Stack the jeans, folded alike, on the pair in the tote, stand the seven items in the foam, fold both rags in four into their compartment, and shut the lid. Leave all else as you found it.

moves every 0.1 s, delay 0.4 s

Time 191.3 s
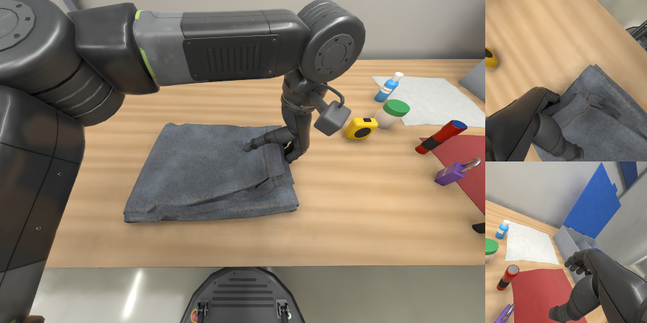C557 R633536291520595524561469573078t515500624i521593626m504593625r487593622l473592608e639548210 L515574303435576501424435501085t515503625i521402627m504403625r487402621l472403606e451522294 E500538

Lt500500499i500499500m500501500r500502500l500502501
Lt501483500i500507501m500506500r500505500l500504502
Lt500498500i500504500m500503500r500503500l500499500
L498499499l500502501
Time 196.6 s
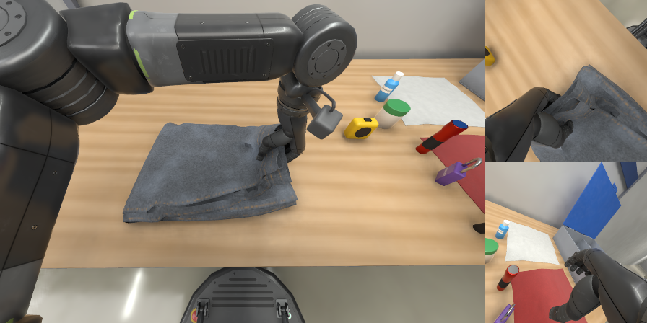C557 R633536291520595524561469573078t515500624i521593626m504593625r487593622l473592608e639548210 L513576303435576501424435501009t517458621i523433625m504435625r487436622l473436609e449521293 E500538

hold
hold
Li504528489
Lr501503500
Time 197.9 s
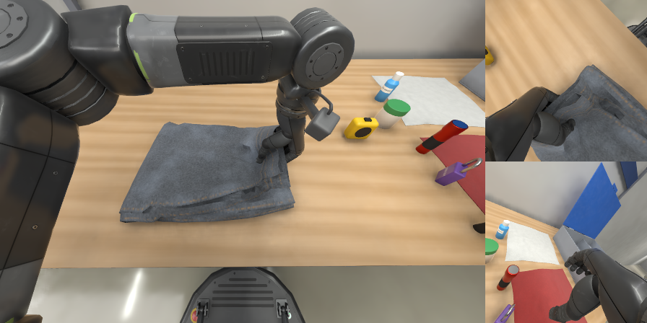C557 R633536291520595524561469573078t515500624i521593626m504593625r487593622l473592608e639548210 L513576303435576501424435501007t521457621i523433626m504437626r488440622l473440610e449521294 E500538

L496492499500500498500m501516493
L495487499501500496500
L494483499501499495500
L492478499501499494500
L490476500500500493500
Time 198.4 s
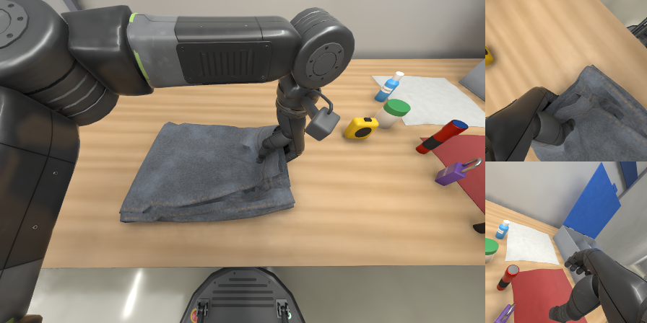C557 R633536291520595524561469573078t515500624i521593626m504593625r487593622l473592608e639548210 L513576303435576501424435501007t521457621i521433626m504438625r487441622l473441610e449522294 E500538

L490475500500500492500i499532487e482492496
L490475499500499493500l500501500e481492495
L489475499500499493500e481493495
L488476499500499493500t501463475r500503499e481494495
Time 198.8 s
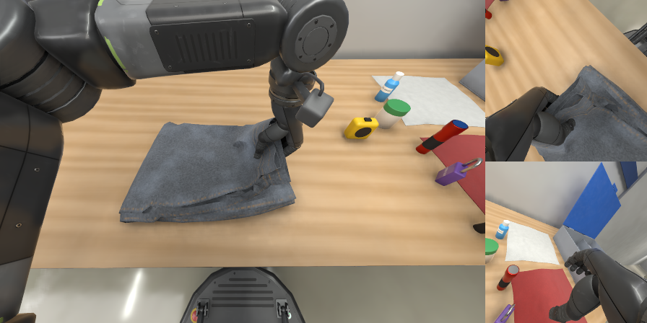C557 R633536291520595524561469573078t515500624i521593626m504593625r487593622l473592608e639548210 L511570303441581501419441501006t521457621i520433626m504438626r487442623l473441610e443520293 E500538

L487476500500499493500
L487476499500499493500i497532486m501517492
L487476499500499493500
L486476499501499492500
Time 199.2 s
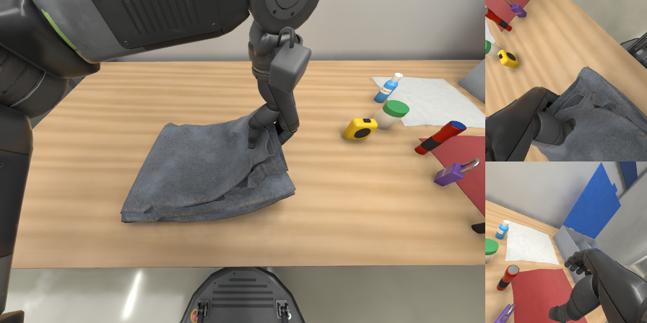C557 R633536291520595524561469573078t515500624i521593626m504593625r487593622l473592608e639549210 L507561303449586500414449501007t522457621i523433626m504438626r487442623l473442610e435517292 E500538

L486476499501499492500
L485476499500499493500
L485476499500499493500
L485478499500498493500
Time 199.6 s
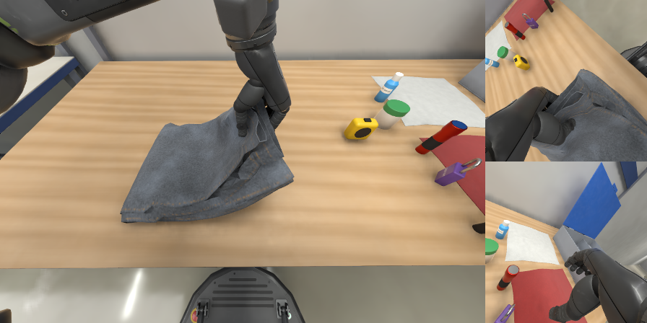C557 R633536291520595524561469573078t515500624i521593626m504593625r487593622l473592608e639548210 L502552303458591500409458500006t522457621i521433626m504438626r487442622l473442610e427515289 E500538

L484478499500498493500e482499492
L484478499500498493500e483497491
L484478499500499494500
L483479499501499494500
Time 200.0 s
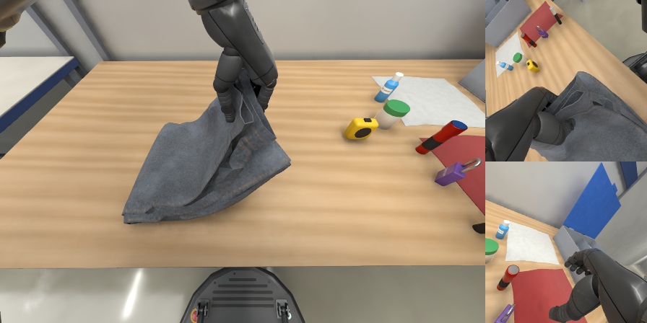C557 R633536291520595524561469573078t515500624i521593626m504593625r487593622l473592608e639549210 L497544303468595500405468499006t522456621i520433626m504438626r487443622l473442610e419515287 E500538

L483479499501498494500
L482480499500498494500l499501500
L482480499500498493500
L481480499500498493500
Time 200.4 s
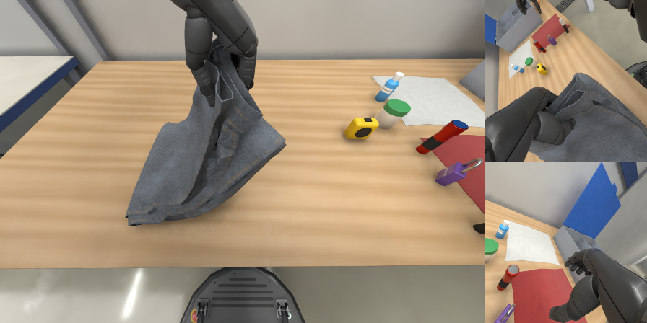C557 R633536291520595524561469573078t515500624i521593626m504593625r487593622l473592608e639548210 L491535303477597499403477497006t522456621i520433626m504439626r487443622l473442610e412514283 E500538

L482482499501498494500
L485484499501499495500
L489488499500499497500
L492491499500499498500
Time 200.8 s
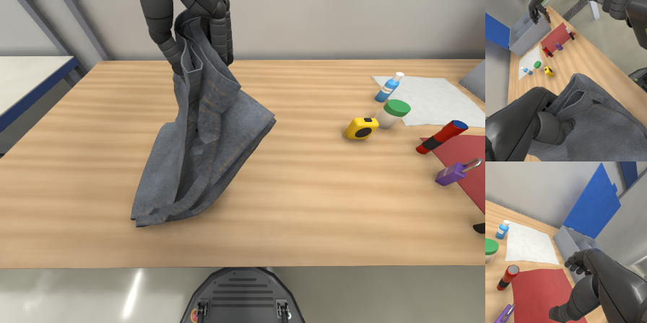C557 R634536291520595524561469573078t515500624i521593626m504593625r487593622l473592608e639548210 L486529303484599499401484495006t522456621i520433626m504439626r487443622l473442610e406515280 E500538

Le497499497
L498496499500500499500
hold
L499497499
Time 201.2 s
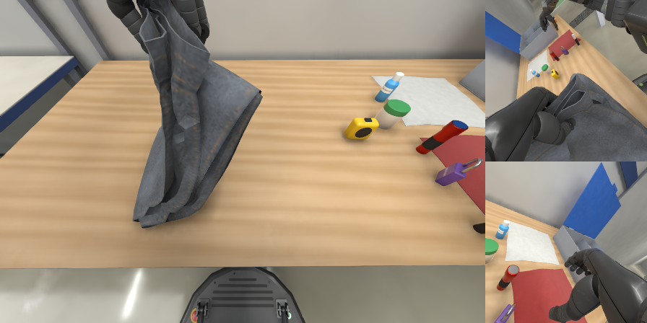C557 R634536291520595524561469573078t515500624i521593626m504593625r487593622l473592608e639548210 L479523304492600500401492493006t522456621i520433626m504439626r487443622l473443610e401516277 E500538

hold
hold
hold
R499495498e500495497 L499495498e502500502
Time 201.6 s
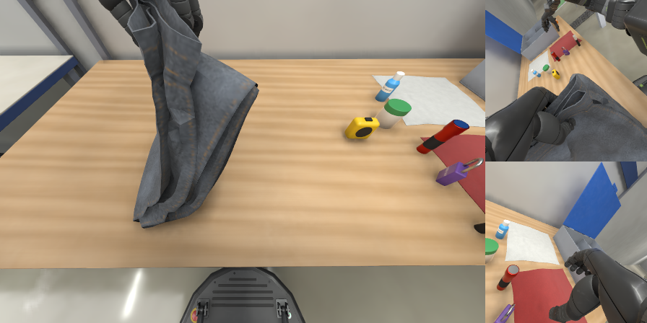C557 R634536291520595524561469573078t515500624i521593626m504593625r487593622l473592608e639548210 L478521303493600499401493492006t522456621i520433626m504439626r487443622l473443610e401515276 E500538

R499489497501500500500e500486492 L499487497501500499500e506501505
R499480496e499475488 L499478495e509497507
R499475496e500466486 L499473495501499499500e512491504
R499470497e500461489 L499469497501499500500e513485502
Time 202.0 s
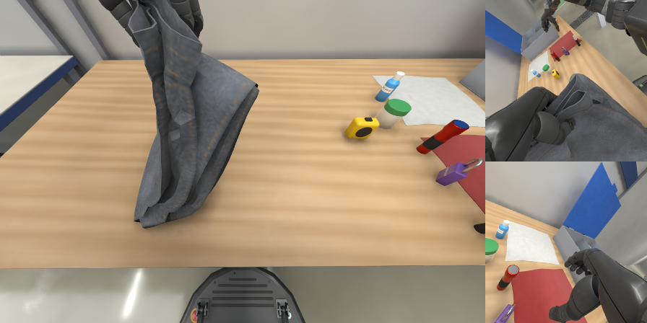C557 R634536291520595524561469573078t515500624i521593626m504593625r487593622l473592608e639548210 L478522303493600499401493492006t522456621i520433626m504439626r487443622l473443610e401516276 E500538

R499467499e500462494 L500466499e516481501
R499469500501500500500e500466495 L499468500e514480499
R499473500e500469495 L499472500i500533486e511480498
R499476499e500470495 L499475499e509481497
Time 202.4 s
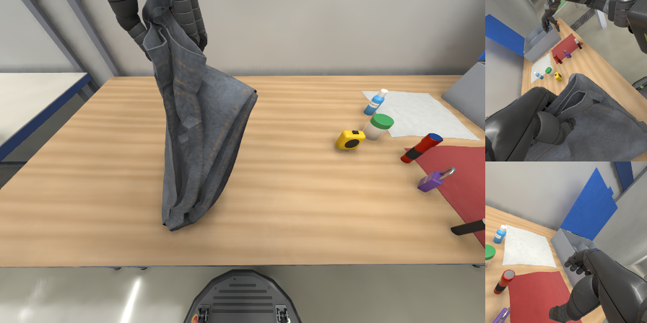C554 R634538296520595525561468572078t515500624i521593626m504593625r487593622l473592608e639551213 L478524309494600501401494492006t522456621i520433626m504439626r487443622l473443610e404525285 E500538

R499476500e500470496 L499474499e509480497
R499476500499500500500e500471497 L499475500e510480497
R499476500e500471498 L499475501t500463475e510481497
R499479500e500472497 L499478501500500500500e510483498
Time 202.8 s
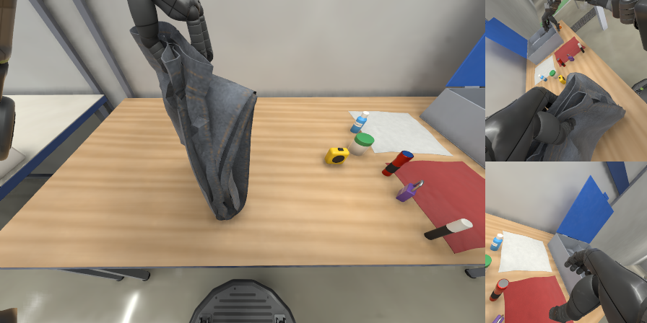C550 R634540305520595525562468572078t515500624i521593626m504593625r487593622l473592608e639550218 L478526317493600501401493492006t523456621i520433626m504439626r487443622l472443610e409532293 E500538

R499483501e500473493 L499482501e509486498
R499489501e500480494 L499488501499500500500e508495501
R499496500e500491497 L499495500e507502502
Re500499501
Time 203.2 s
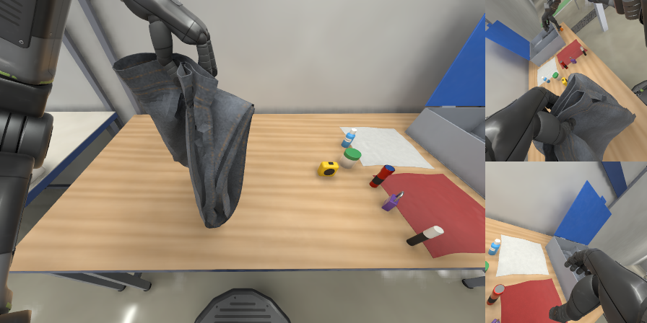C546 R634544312520595524562469572078t515500624i521593626m504593625r487593622l473592608e639551225 L478530325493600501401493492006t523456621i520433626m504439626r487444622l472443610e412537299 E500538

R499497499500500500500
hold
R498497498
hold
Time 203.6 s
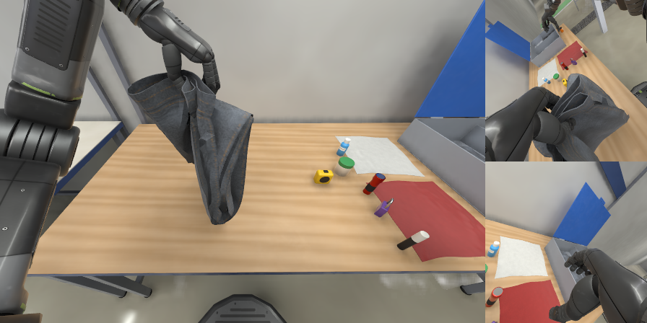C545 R634548317520595524562469572078t515500624i521593626m504593625r487593622l473592608e639549226 L478534329493600499401493492006t523456621i520433626m504439626r487444622l472443610e415541302 E500538

hold
hold
L498495499500498499500
L498493498500496499500e494494496
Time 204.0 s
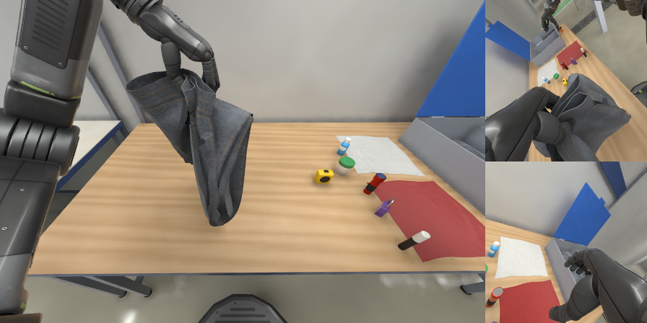C545 R633547316520595524562469572078t515500624i521593626m504593625r487593622l473592608e639550226 L478533329493600500401493492005t523456621i520433626m504439626r487444622l472443610e416541302 E500538

L497490496501493498500e487488492
R499498498 L496488495501491498500e485483490
L495485495501489498500e485484489
L495485496501488497500e488488491
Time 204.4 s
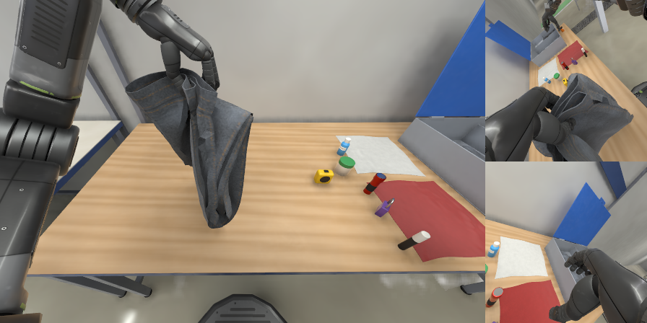C545 R633547316520595524562469572078t515500624i521593626m504593625r487593622l473592608e639550226 L478533329494600499401494491006t523456621i520433626m504439626r487444622l472443610e415541302 E500538

L496485496501487497500e490491492
L496485496501487497500
L496485495502487498500
L496485495502487497500
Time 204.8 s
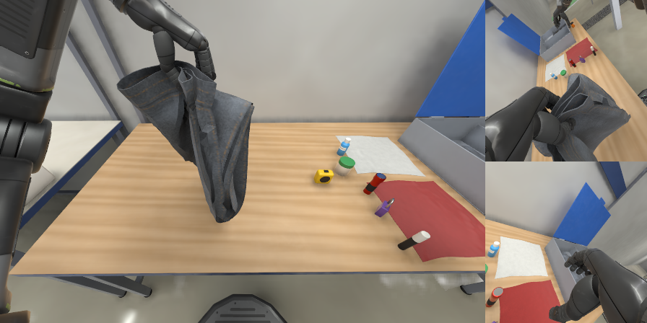C545 R634547316520595524562469572078t515500624i521593626m504593625r487593622l473592608e639549226 L477529328496600500403496478006t522456621i520433626m504439626r487444622l472443610e410536298 E500538

L496486495502486497500
L495486496501487497500
L496487496501487498500
L496488496501487498500
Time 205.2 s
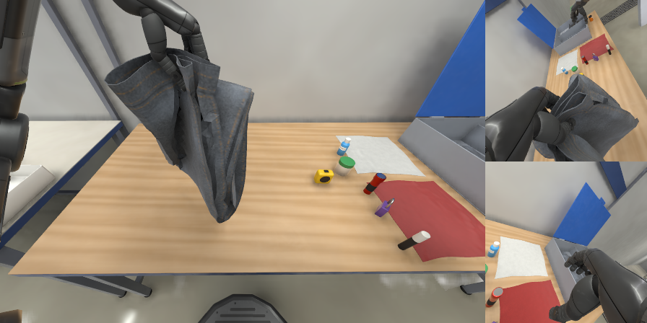C545 R634547316520595524562469572078t515500624i521593626m504593625r487593622l473592608e639550226 L476524327499600501408500461006t522456621i520433626m504439626r487444622l472443610e406532296 E500538

L497488495501487497500
L496488495501487497500
L497488496502487498500
L497489496502487498500
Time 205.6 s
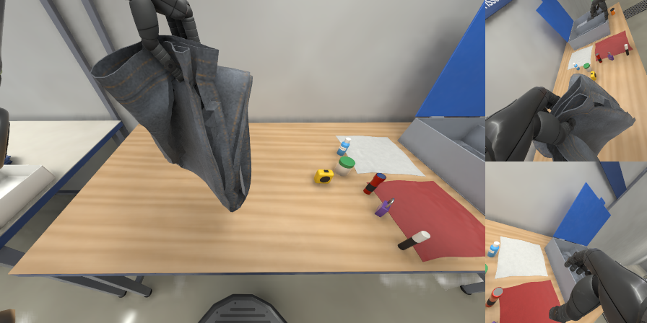C545 R634547316520595524562469572078t515500624i521593626m504593625r487593622l473592608e639550226 L475520326502600503417503445006t522456621i520433626m504439626r487444622l472443610e404530293 E500538

L498490496502486498500
L498490496502486499500
L498490495502487499500
L498490495502487499500
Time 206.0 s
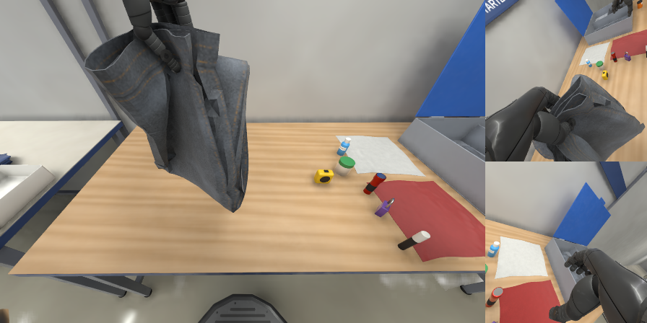C545 R634547316520595524562469572078t515500624i521593626m504593625r487593622l473592608e639550226 L474516325505600505428507431006t522456621i520433626m504439626r487444622l472443610e403527291 E500538

L497490496502487499500e501487494
L498490496502487499500e498484490
L498491496502487499500e497483488
L498491496502486499500e499483489
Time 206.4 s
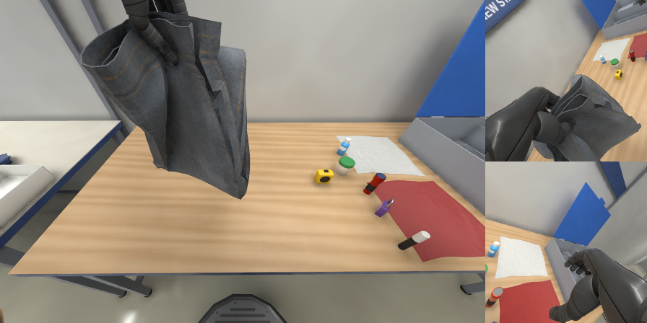C545 R634547316520595524562469572078t515500624i521593626m504593625r487593622l473592608e639550226 L474514324505600508441509420006t522456621i520433626m504439626r487444622l472443610e402523290 E500538

L497491496502486499500e500482488
L498491496502487499500e500482487
L498492496502487499500e501483488
L498492496502487499500e503483489
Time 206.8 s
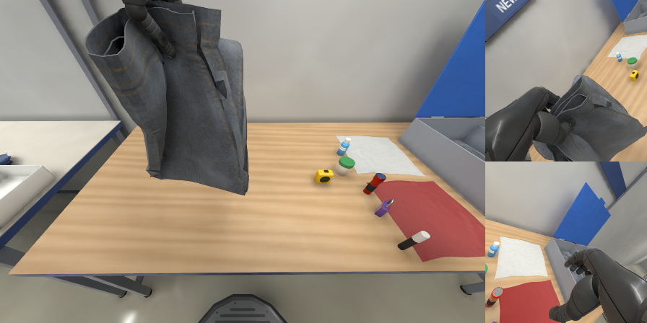C545 R634547316520595524562469572078t515500624i521593626m504593625r487593622l473592608e639550226 L474511323504599512459513410006t522456621i520433626m504439626r487444622l472443610e402518286 E500538

L498492497502487499500e503482487
L498493497502487499500e503481485
L498494497501488499500e504483487
L499494497501490499500e504486490
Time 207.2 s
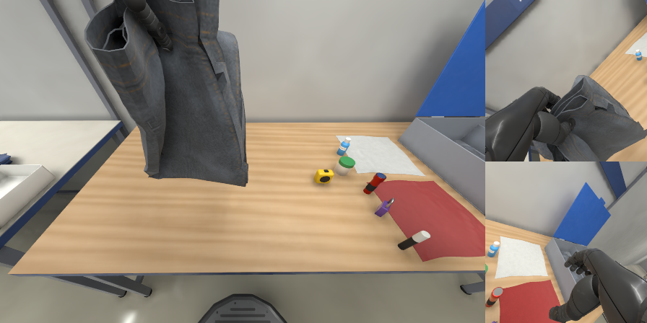C545 R634547316520595524562469572078t515500624i521593626m504593625r487593622l473592608e639550227 L473509322503599515476515404006t522456621i520433626m504439626r487444622l472443610e402511282 E500538

L499495498501492500500e504491494
L499496498501495500500e503494497
hold
hold
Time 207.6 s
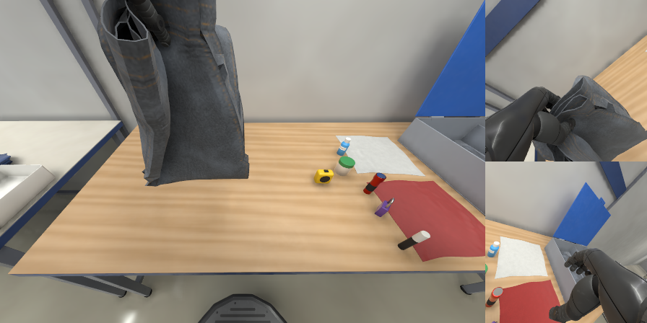C545 R634547316520595524562469572078t515500624i521593626m504593625r487593622l473592608e639550227 L473507321501599517493517402006t522456621i520433626m504439626r487444622l472443610e403504276 E500538

hold
Lr501502500
hold
hold
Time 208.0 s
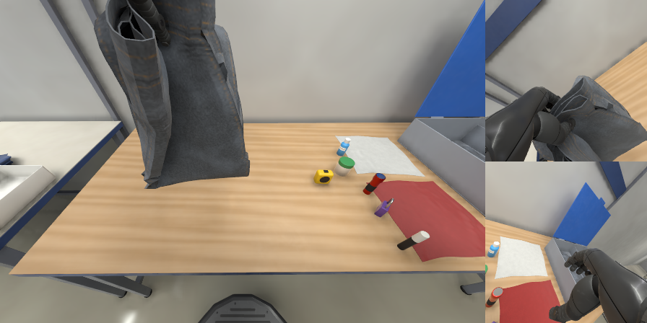C545 R634547317520595524562469572078t515500624i521593626m504593625r487593622l473592608e639550227 L473507321500598518499518402006t522456621i520433626m504439626r487444622l472443610e404502275 E500538

B500498500
Lr500501499 B500494500
B501490500
B501486500
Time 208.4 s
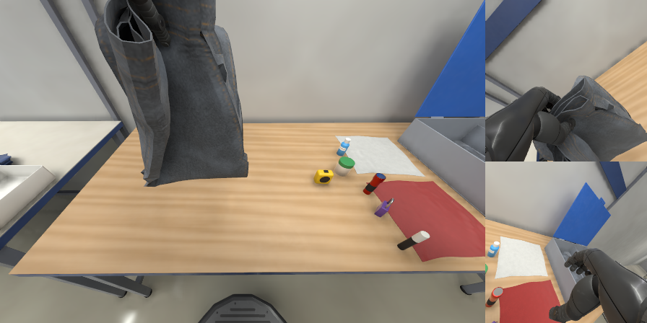C545 R634547317520595524562469572078t515500624i521593626m504593625r487593622l473592608e639550227 L473507321500598518499518402006t522456621i520433626m504439626r488444622l472443610e404502275 E500538

B501483500
Lt501462475 B501480500
B501476500
B501472500
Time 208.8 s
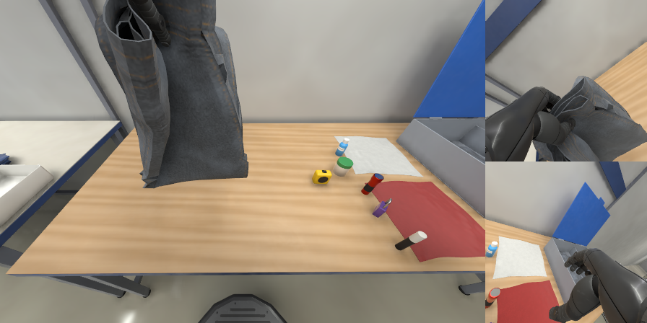C545 R634547317520595524562469572078t515500624i521593626m504593625r487593622l473592608e639550227 L473507321500598518499518402006t522456621i520433626m504439626r488444622l472443610e404502275 E500538

B501469499
B502467499
B502463500
B502460500
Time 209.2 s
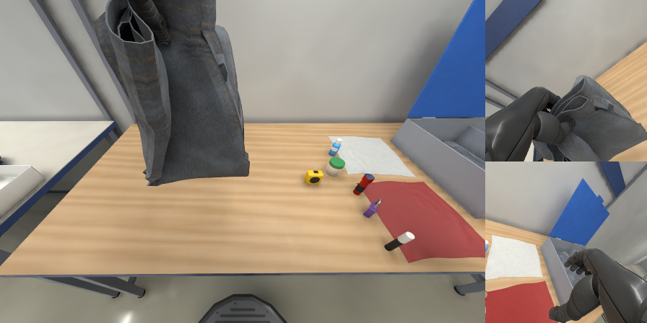C545 R634547317520595524562469572078t515500624i521593626m504593625r487593622l473592608e640550226 L473507321500598518499518402006t522456622i520433626m504439626r488444622l472443610e405502275 E500538

B502457500
B502455499
B503451500
B503448500
